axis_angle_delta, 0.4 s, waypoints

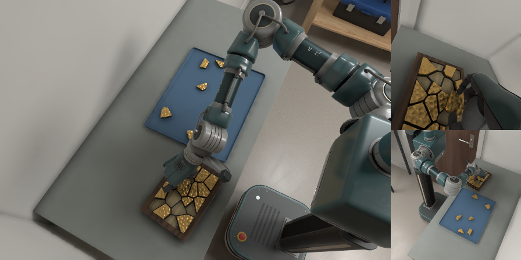R 430 137 913, -1 -1 -100, 52 86 -1, 25, tips 16 19 107, 17 74 108, 6 45 63, -11 43 56, -22 42 50. Base. Camera 299 309 1759, 19 -38 -91, -89 -45 0

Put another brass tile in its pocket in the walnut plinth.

position: 0.5 5.3 -0.7; rotation: 0.09 -0.05 0.99 6.9; gripper: 1.0; thumb: 0.1 1.6 -0.5; index: 0.1 -1.5 -0.6; middle: 0.0 0.0 0.0; ring: 0.0 0.0 0.0; little: 0.1 -0.1 0.0
base: 0.0 0.0 0.0
